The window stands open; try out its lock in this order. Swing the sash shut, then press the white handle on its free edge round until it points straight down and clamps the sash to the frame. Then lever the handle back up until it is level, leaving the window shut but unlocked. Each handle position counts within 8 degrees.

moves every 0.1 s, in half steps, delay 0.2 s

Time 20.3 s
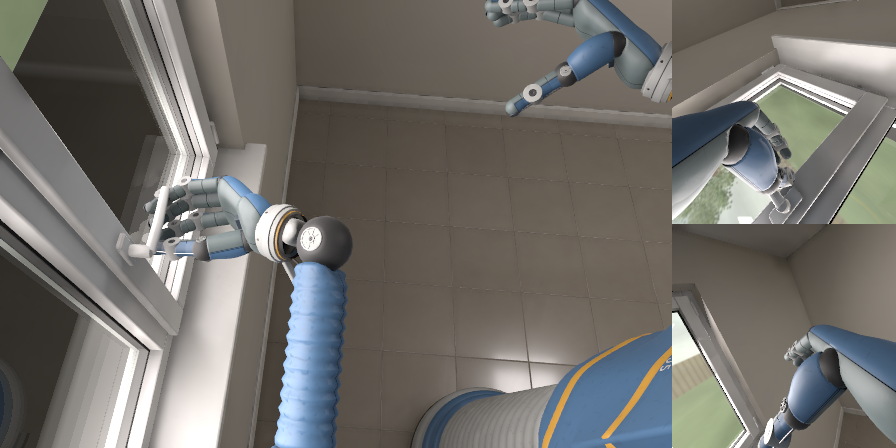C562 R578648414413549502487473595154t526483696i537667699m507668700r478668694e741593411 L433696349403517482509458410021t527449698i537402700m507401699r478398695e505690230

L543552499507498499500r498487499
L575552491499498501500m500497500r500489499
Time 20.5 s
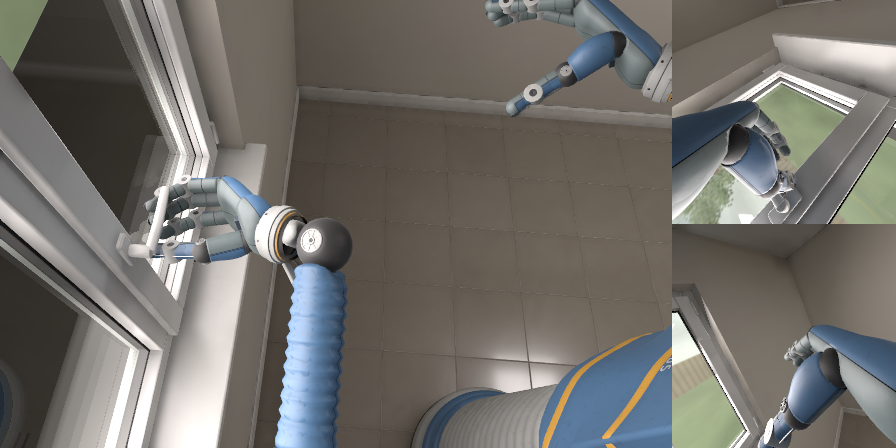C562 R578648414413549502487473595154t526483696i537667699m507668700r478668694e741593411 L433696349403517482510460409041t526459698i537392700m507391699r477390694e505690229

L603538485490500504500r502495500
L624518478487498504500r503501501
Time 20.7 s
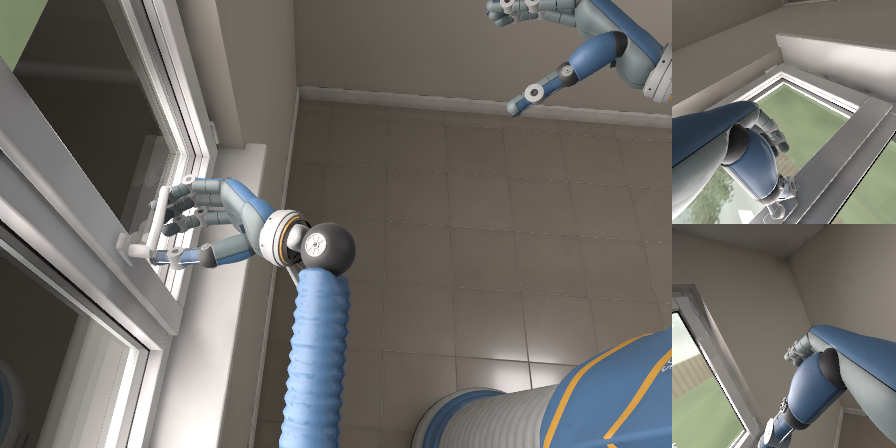C562 R578648414413549502487473595154t526483696i537667699m507668700r478668694e741593411 L435700349403518482510463408059t526467698i537383700m507383699r476385693e506692228

L637508478484498504500r502503501e507522531
L630502479484498504500
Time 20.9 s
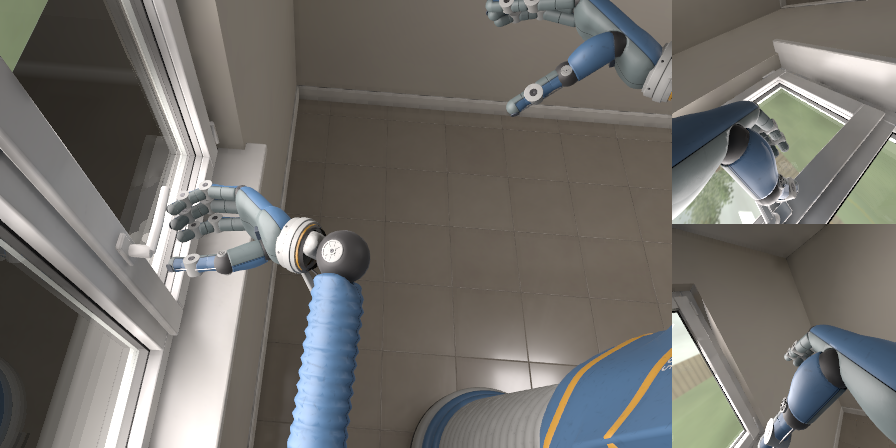C562 R578648414413549502487473595154t526483696i537667699m507668700r478668694e740593411 L442704348403517482511462408060t526468698i537382700m507382699r476378693e506694227

L615500484486498502500
L590500485489496502500
